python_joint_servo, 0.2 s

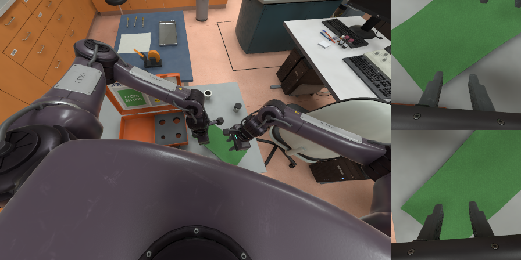R joints 64 40 -92 106 -69 -15 36, 365 -85 866, -9 19 -98, 90 44 0, 37. L joints 78 32 -112 114 -55 -23 102, 357 47 871, 10 -19 -98, -89 -45 0, 37. Torso joints 811. Base. Head 18 65. Camera 113 19 1499, 40 13 -91, 31 -95 0
right.servo_j([1.123, 0.690, -1.607, 1.858, -1.211, -0.254, 0.623])
right.gripper.move(0.037)
left.servo_j([1.370, 0.564, -1.949, 1.996, -0.969, -0.409, 1.779])
left.gripper.move(0.037)
torso.move(0.811)
base.move(0.000, 0.000, 0.000)
head.move(0.316, 1.138)

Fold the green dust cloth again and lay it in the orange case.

right.servo_j([1.203, 0.584, -1.660, 1.711, -1.235, -0.153, 0.379])
left.servo_j([1.333, 0.477, -1.919, 1.983, -1.033, -0.492, 2.094])
torso.move(0.809)
